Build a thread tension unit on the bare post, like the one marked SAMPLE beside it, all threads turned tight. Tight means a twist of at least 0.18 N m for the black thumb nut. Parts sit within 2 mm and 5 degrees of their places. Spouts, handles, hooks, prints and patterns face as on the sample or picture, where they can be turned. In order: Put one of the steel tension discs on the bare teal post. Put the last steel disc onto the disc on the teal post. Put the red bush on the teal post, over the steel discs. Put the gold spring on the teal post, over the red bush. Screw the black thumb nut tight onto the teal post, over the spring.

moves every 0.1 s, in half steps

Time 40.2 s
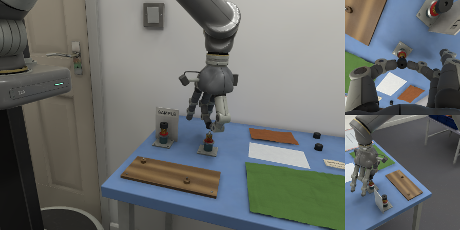C519 R533565403500600500475500597021t500476658i530602673m500520660r470602673e451440395

R500508500
R500512500i500503498r500504498
R500512500
R500510500
R500510500
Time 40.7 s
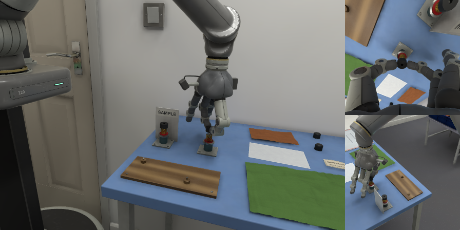C519 R533568403500600500475500597021t500476657i530606671m500520660r470607670e452442395

R498510501
R498510501
hold
hold
R500500500500512500500t500503499m500495498r500499500
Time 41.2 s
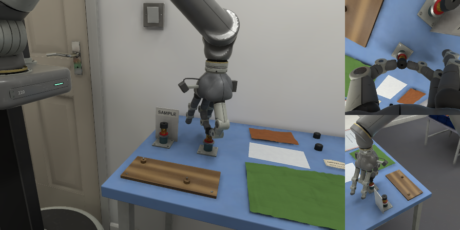C519 R533569403500600500477500597021t500475657i530606670m500520660r470607670e453442395

R500500500500524500500t500504499i500497502m500494498r500497501
R500502500500540500500i500494503m500493497r500495503
R500502500500558500500t500505499i500492504r500492504
R500500500500580500500i500493503m500492497r500492504
R500502500500596500500i500495503
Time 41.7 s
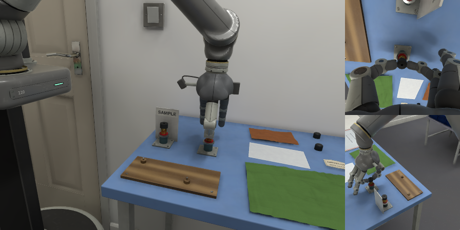C519 R533569403500600500532500595020t500476658i530598674m500519660r470598675e453442399

R500502500500602500500t500505498r500496502
R500502500500604500500i500498501
R500502500500604500500e503498541
R500500500500604500500
R500500500500604500500
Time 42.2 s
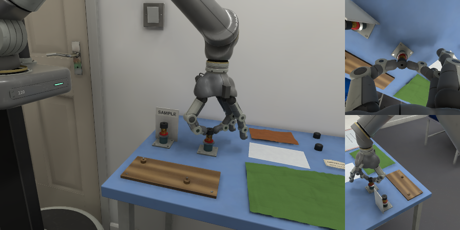C519 R533569402500600500597500523020t500476658i530595676m500519660r470595676e454441409

R500502500500604500500
R500502500500604500500
R500502500500604500500
R500502500500604500500
R500502500500604500500
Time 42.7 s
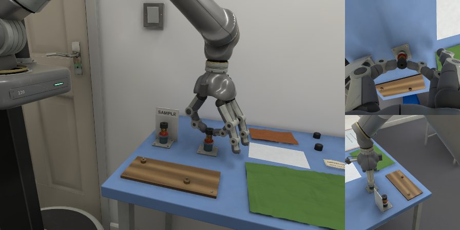C519 R533569402500600501572500430020t500476658i530595676m500519660r470595676e455442418

R500502500500602500500
R500502500500602500500
R500502500498604501500
R501502502498604501500
R502502501500604500500
